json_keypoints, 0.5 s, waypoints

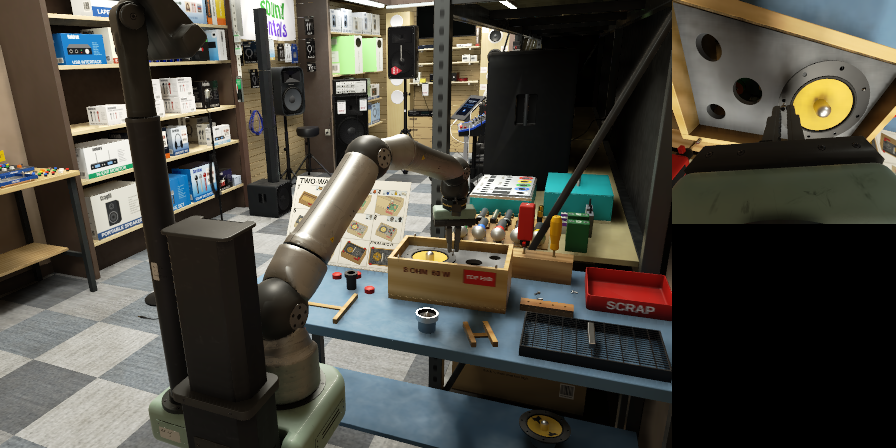R 678 -197 136, 7 1 -100, -34 94 -1, 8. Base. Camera -688 -463 655, 86 40 -31, 40 -91 -4
{"arm": {"points": [669.2, -199.2, 255.4, 682.8, -210.6, 135.9, 673.3, -184.2, 135.5]}, "base": [0.0, 0.0, 0.000]}

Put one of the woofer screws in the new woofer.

{"arm": {"points": [682.2, -188.5, 243.0, 684.6, -209.5, 124.1, 675.6, -185.0, 122.5]}, "base": [0.0, 0.3, 0.000]}
